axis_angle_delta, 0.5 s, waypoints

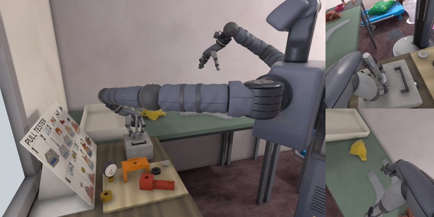R 500 -169 365, 0 0 -100, 100 0 0, 96, tips 15 -12 123, 21 106 124, 4 106 125, -13 107 122, -28 104 102. L 557 316 100, -32 10 -94, 31 95 0, 19, tips 19 -30 124, 24 -64 125, 6 -64 124, -10 -40 61, -21 -39 55. Base. Camera -125 812 505, 68 -66 -32, -70 -71 -1

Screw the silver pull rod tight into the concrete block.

right position: 0.0 0.0 0.0
left position: -0.1 -0.1 0.1; rotation: 0.00 0.00 -1.00 26.3; gripper: 0.3; thumb: -0.5 -2.1 -0.8; index: -0.2 1.3 -0.4; middle: 0.0 0.6 -0.2; ring: 0.0 0.0 -0.4; little: -0.1 -0.1 -0.4
base: 0.0 0.0 0.0
